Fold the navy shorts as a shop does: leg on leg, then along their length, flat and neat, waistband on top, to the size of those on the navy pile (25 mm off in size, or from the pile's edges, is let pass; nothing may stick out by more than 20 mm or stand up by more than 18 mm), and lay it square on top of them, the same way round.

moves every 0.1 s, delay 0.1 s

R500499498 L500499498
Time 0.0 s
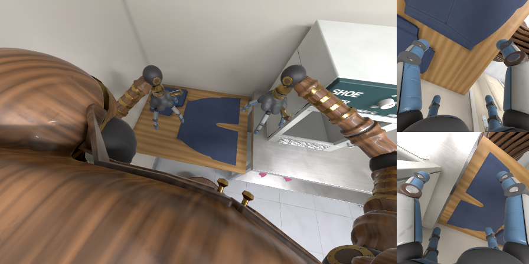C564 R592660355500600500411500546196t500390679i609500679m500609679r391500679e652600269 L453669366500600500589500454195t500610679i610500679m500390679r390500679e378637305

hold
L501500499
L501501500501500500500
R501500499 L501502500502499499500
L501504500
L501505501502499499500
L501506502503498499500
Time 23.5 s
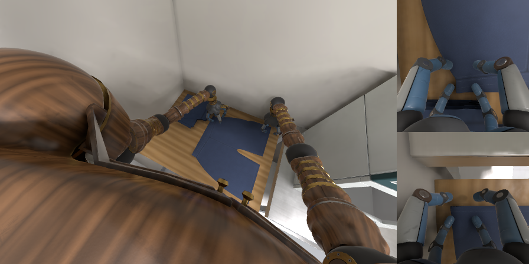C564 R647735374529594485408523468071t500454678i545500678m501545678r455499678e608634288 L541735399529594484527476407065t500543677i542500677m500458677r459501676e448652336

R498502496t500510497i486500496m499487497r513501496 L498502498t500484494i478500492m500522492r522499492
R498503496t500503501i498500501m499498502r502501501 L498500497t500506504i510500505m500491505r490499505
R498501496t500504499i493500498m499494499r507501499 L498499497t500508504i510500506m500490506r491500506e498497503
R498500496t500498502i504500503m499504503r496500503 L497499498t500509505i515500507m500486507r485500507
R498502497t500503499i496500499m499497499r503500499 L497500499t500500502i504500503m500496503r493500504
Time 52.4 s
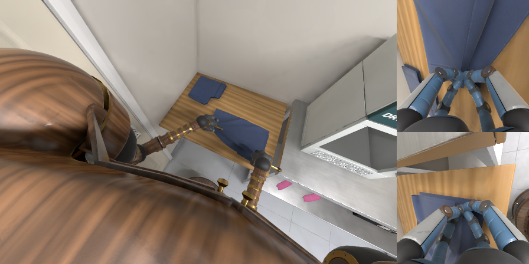C563 R612735314538585535413546483000t500498677i512502677m502512676r487499677e538669196 L529735387532584544534533412002t500511673i509501672m502489673r489503672e420664300

R500499493 L498499495
R500500494 L498500495e494496504
R499500495e503499494 Le493495508
R500500496 L499499498e494495510
R501499497 L499499498e494496509
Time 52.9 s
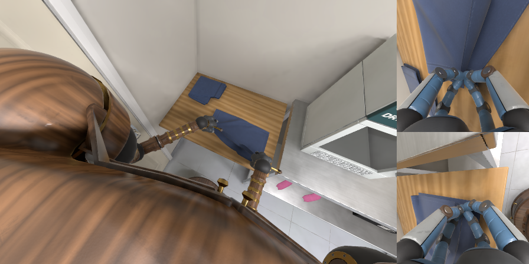C563 R612735311538585535413546483000t500498677i512502677m502512676r487499677e538668194 L529735385532584544534533412002t500511673i509501672m502489673r489503672e417663301

R500499497
R500500498
hold
hold
R500499498t500525481i465498473r536501473 L499499498
R499498497t500516487i473498481m498474482r528501481 L499498498
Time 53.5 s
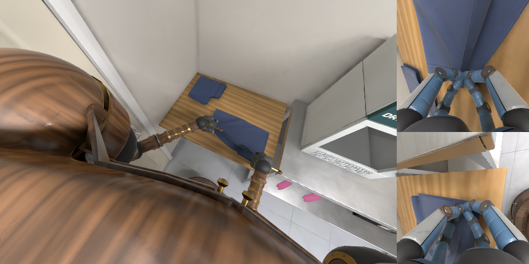C563 R612735311538585535413546483000t500498677i512502677m502512676r487499677e538668193 L528735385532584544534533412002t500511673i509501672m502489673r489503672e416662303

R499498497t500496498i490498494m498492495r510501494 L499498497
R499499497t500490501i500498501m499501502r501501501 L499498497t500486491i476499482m498525481r525497483
R500499497t500485502i506500502m499509503r494502502 L499498497t500488492i478499484m498523483r522497485
R500498497t500491502i502501502m499508505r497504502 L499499497t500489493i480499486m498521485r521497486
R499498497t500490501i507501500m499510502r493502500 L499499497t500494497i487499492m498514491r514497492
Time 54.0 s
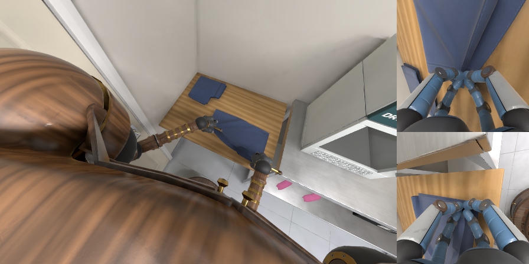C563 R612734310538585535413546483011t500485678i516500678m500515678r484499679e537668193 L528735384532584544534533412002t500511673i509501673m502489673r489503673e415662303

Rt500497500i503500500m500503500r498500500 Lt500505502i503499501m498499500r499497501
R499499498t500493500i508500500m500506499r493500500 L499498497t500513506i515499506m498486505r487497506
R499499497t500498500i503500500m500502500r498500500 Li515499506m498487505r487497506
R499498497t500493500i507500500m500507500r493500500 L499498497t500512503i518500505m499482504r483498505
R499498497t500497500i503500500m500503500r497500500 L500498497t500504501i507500502m500494502r494499502
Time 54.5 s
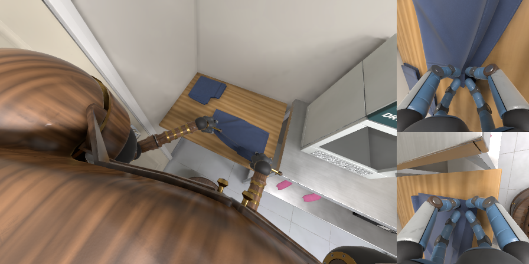C563 R611734309538585535413546483026t500477679i523500679m500523679r477500679e537667192 L527734383532584544534533412027t500524679i522500678m500477678r477500678e414661303

R499499497t500493500i508500500m500508500r492500500 L500498497t500507500i507500500m500493500r492500500
R499499497t500498500i503500500m500503500r497500500 L499498497t500502500i502500500m500499500r496500500
Rt500493500i507500500m500507500r492500500 L499498497t500507500i507500500m500494500r489500500
R499498497t500497500i503500500m500503500r497500500 L499498497t500502500i503500500m500498500r493500500
R498495494t500493500i508500500m500508500r492500500 L498495494t500507500i507500500m500493500r490500500e493496503
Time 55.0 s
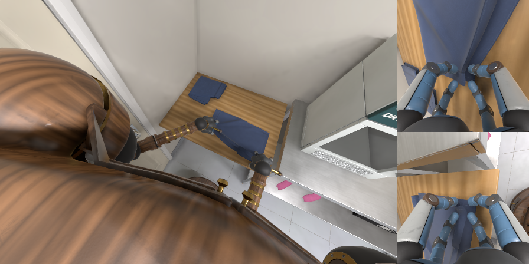C563 R611733308538585535413546483044t500468679i531500678m500532678r468500679e536667190 L527733382532584544534533412046t500533679i533500679m500467679r465500679e413661303

R496492492t500498500i503500500m500503500r497500500 L496492491t500502500i503500500m500497500r496500500e488492507
R495491491t500493500i507500500m500507500r493500500 L495491491t500507500i507500500m500492500r495500500e487491508
R495491490t500497500i503500500m500503500r497500500 L496491490t500503500i503500500m500497500r501500500e488492508
R496492490t500492500i508500500m500508500r492500500 L496491491t500508500i508500500m500493500r495500500
R497491491t500497500i503500500m500503500r497500500e501498490 L496490491t500502500i503500500m500497500r499500500
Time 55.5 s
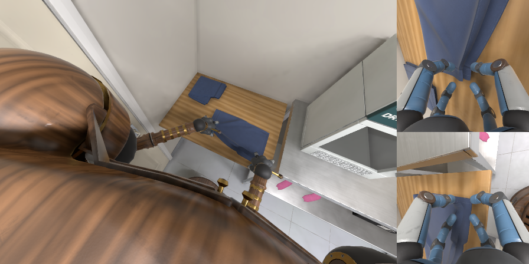C563 R608728303538585535413546483059t500460679i539500678m500539678r461500679e533665186 L525729377532584544534534412060t500540679i540500679m500460679r460500679e407657306

R498487493t500494500i507500500m500507500r493500500 L498486494t500505500i506500500m500494500r495500500
R499483497t500498500i503500500m500503500r497500500 L499483497t500502500i503500500m500497500r498500500
R500482498t500496500i505500500m500505500r495500500 L500482498t500504500i504500500m500496500r496500500
R499482498 L500482498
R499482498t500497500i503500500m500503500r497500500 L500481498t500503500i503500500m500497500r497500500
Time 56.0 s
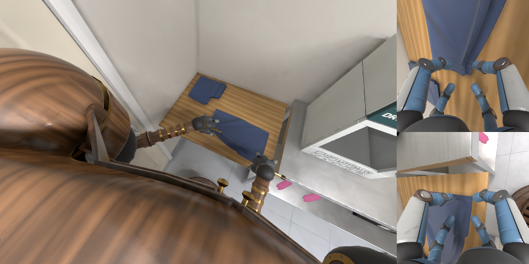C563 R607720301538585535413546483072t500454679i546500678m500546678r454500679e534664184 L524720376532584544534533412072t500546679i546500679m500454679r454500679e404656307

R500482498t500497500i503500500m500503500r497500500 L499481498r497500500
R500481498 L499481498t500502500i502500500m500498500
R500482498 L500482498
R500490498 L501489498i501500500m500499500
hold
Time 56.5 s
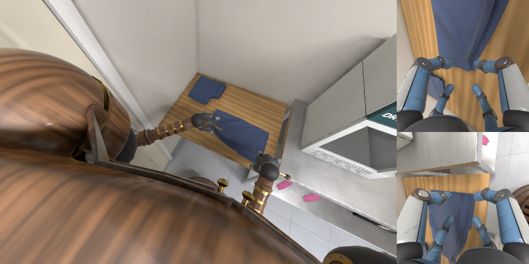C563 R607711301538585535413546483078t500451679i549500678m500549678r451500679e534664184 L523712375532584544534533412077t500548679i548500679m500452679r452500679e403655308

hold
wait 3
R500499500t500497500i503500500m500503500r497500500 Lt500503500i503500500m500497500r497500500
L501499499
R500501501t500495500i505500500m500505500r495500500 L503500499500501500500t500505500i505500500m500495500r495500500
R500501502500500501500t500497500i503500500m500503500r497500500 L504501499t500502500i502500500m500498500r498500500
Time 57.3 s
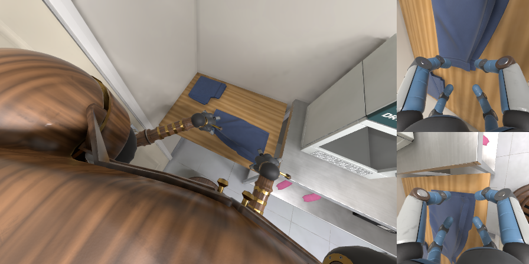C563 R607711302538585535413546483085t500448679i552500678m500552679r448500679e534665184 L524712375532584544533533412084t500552679i552500679m500448679r448500679e404655308

R501501503t500495500i505500500m500505500r495500500 L504501499499501501500t500505500i505500500m500495500r494500500
R501501504500500501500t500497500i503500500m500503500r497500500 L505500499t500502500i502500500m500498500r498500500
R500501505499500501500t500495500i506500500m500505500r495500500 L506500499499501501500t500506500i506500500m500494500r494500500
R500501505499500501500t500498500i503500500m500503500r497500500 L507501498499502501500t500502500i502500500m500498500r498500500
R500502506500500502500t500495500i506500500m500506500r494500500 L508502499499502501500t500506500i507500500m500493500r493500500
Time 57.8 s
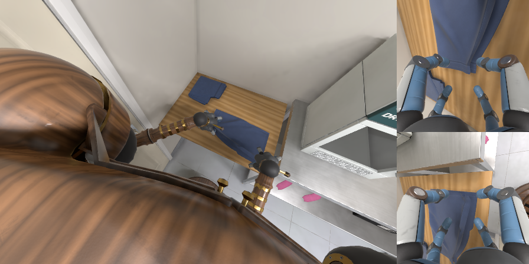C563 R607712305537587534412544483097t500441679i558500679m500558679r442500679e537666187 L527713375532585541531532410096t500558679i557500679m500443679r442500679e407656310

R500503507500500502500t500498500i502500500m500503500r497500500 L509502499499502502500t500502500i502500500m500498500r498500500
R501503508499500502500t500494500i506500500m500506500r494500500 L510502498499502502500t500506500i507500500m500493500r493500500
R501502508499501502500t500497500i503500500m500503500r497500500 L510502499499502501500t500502500i502500500m500498500r498500500
R500503508499501502500t500494500i507500500m500506500r494500500 L510502500499502502500t500507500i507500500m500493500r493500500
R500503509499500502500t500498500i503500500m500503500r497500500 L511502499499502502500t500502500i502500500m500498500r498500500
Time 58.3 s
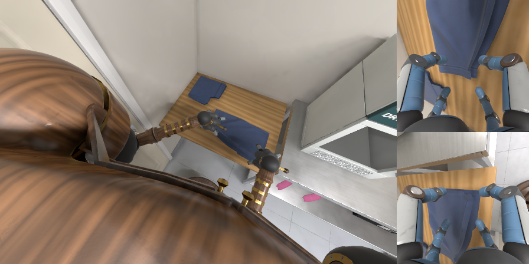C563 R607714309534588533410541483109t500435679i564500679m500564679r436500679e540668193 L532714375530587538526531409108t500564679i563500679m500437679r436500679e413658312

R500503510499500503500t500494500i506500500m500507500r493500500 L512502499499502502500t500506500i507500500m500493500r493500500
R500503510499500503500t500497500i502500500m500503500r497500500 L512502499499502502500t500502500i503500500m500497500r498500500
R500503510499500502500t500493500i507500500m500507500r493500500 L512503499498503502500t500507500i507500500m500492500r493500500
R500503511499501502500t500498500i503500500m500502500r498500500 L512503499498503502500t500502500i502500500m500498500r498500500
R500503511499501503500t500494500i507500500m500507500r494500500 L512503499499502502500t500507500i507500500m500493500r493500500
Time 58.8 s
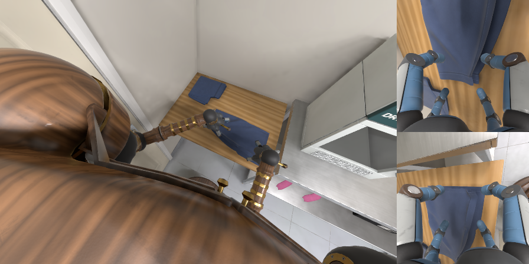C563 R607716315530590531409537483123t500429679i571500679m500571679r429500679e544670198 L538716375529590534521529407122t500571679i570500679m500429679r430500679e419659314

R501503511499500503500t500498500i503500500m500503500r497500500 L512503499499502502500t500502500i503500500m500497500r497500500
R500503511499500503500t500493500i507500500m500507500r493500500 L513503499498503502500t500507500i508500500m500493500r492500500
R500503511499500502500t500498500i502500500m500502500r497500500 L513503499498503502500t500502500i503500500m500497500r497500500
R500504511498501502500t500493500i506500500m500506500r493500500 L513503499499503502500t500507500i507500500m500493500r493500500
R500503512499501503500t500498500i503500500m500503500r497500500 L512503499499503502500t500503500i503500500m500497500r497500500
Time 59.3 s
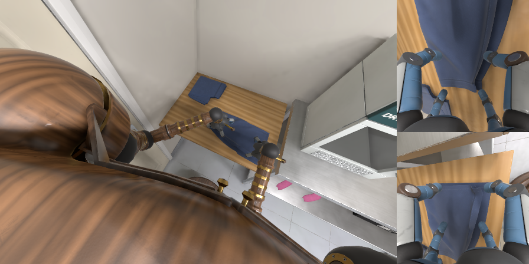C563 R607718322526593527407531483136t500422679i578500679m500578679r422500679e550672208 L546719375526592529514526405136t500578679i578500679m500422679r422500679e430661318

R500503511499500503500t500493500i507500500m500507500r493500500 L512503500498502502500t500507500i507500500m500493500r493500500
R500503510499500503500t500498500i502500500m500502500r498500500 L512502500498502502500t500502500i503500500m500497500r497500500
R500503510499500502500t500494500i507500500m500507500r494500500 L512502499499503502500t500506500i507500500m500493500r493500500
R500503511499500502500t500499500i502500500m500502500r499500500 L512502499499503502500t500502500i502500500m500498500r498500500
R499503510499501503500t500494500i507500500m500506500r494500500 L511503499499502502500t500507500i507500500m500493500r493500500
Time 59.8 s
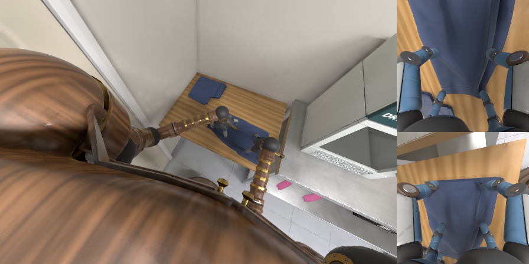C563 R606720328522594525405527483150t500415679i585500679m500585679r416500679e554673213 L552721375524594525509524403150t500585679i585500680m500415680r415500679e436660322

R500502509t500499500i501500500m500501500r499500500 L511503499499502501500t500502499i502500499m500498499r498500499
R500503509499500502500t500494500i506500500m500506500r494500500 L510502499499502501500t500506499i506500499m500494499r493500499
R500502509499500502500t500499500i501500500m500501500r498500500 L510501499499502501500t500501500i502500500m500498500r498500500
R500502508499500502500t500494500i506500500m500506500r493500500 L509502499498502502500t500506500i507500500m500493500r493500500
R500502507500500502500t500499500i501500500m500502500r498500500 L509502499499502502500t500500501i501500500m500499500r500501500
